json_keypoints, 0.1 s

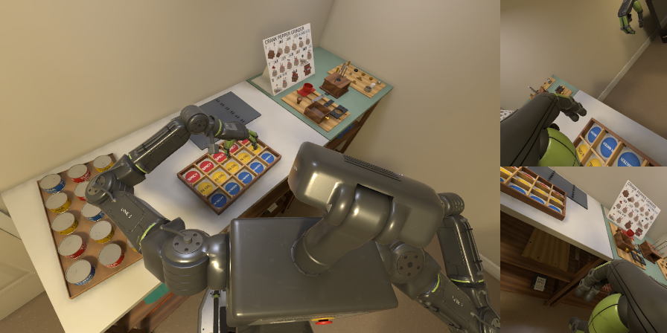R 277 -399 145, 7 5 -100, 92 38 8, 28, tips 15 25 124, 24 68 125, 6 69 125, -10 40 66, -22 39 59. L 442 84 223, 8 -23 -97, -29 92 -25, 83, tips 15 2 124, 24 -96 125, 6 -96 125, -10 -40 66, -22 -39 59. Base. Camera -90 165 851, 59 -14 -80, -7 -99 12
{"right": {"points": [268.0, -405.0, 264.2, 254.3, -408.0, 142.6, 298.9, -389.8, 146.7], "thumb": [15.3, 25.2, 124.2], "index": [23.7, 68.3, 125.4], "middle": [5.9, 68.7, 124.8], "ring": [-9.7, 40.4, 65.8], "little": [-21.7, 39.2, 59.5]}, "left": {"points": [433.3, 112.3, 339.2, 427.4, 131.6, 210.2, 457.4, 36.7, 235.5], "thumb": [15.2, 1.7, 124.4], "index": [23.8, -95.8, 125.4], "middle": [6.0, -96.1, 125.3], "ring": [-9.8, -40.3, 65.9], "little": [-21.6, -38.7, 59.3]}, "base": [0.0, 0.0, 0.000]}

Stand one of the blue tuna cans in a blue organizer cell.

{"right": {"points": [268.0, -404.9, 264.2, 254.2, -408.0, 142.6, 298.8, -389.8, 146.7], "thumb": [15.0, 24.9, 123.9], "index": [23.8, 68.7, 125.1], "middle": [5.9, 68.8, 124.8], "ring": [-9.8, 40.1, 65.4], "little": [-21.6, 39.3, 59.5]}, "left": {"points": [410.5, 166.9, 322.2, 404.7, 190.7, 194.2, 430.5, 94.7, 215.6], "thumb": [15.2, 1.2, 124.5], "index": [23.8, -95.0, 125.4], "middle": [6.0, -95.1, 125.3], "ring": [-9.8, -40.4, 65.7], "little": [-21.4, -38.7, 59.2]}, "base": [0.2, 0.0, -0.001]}
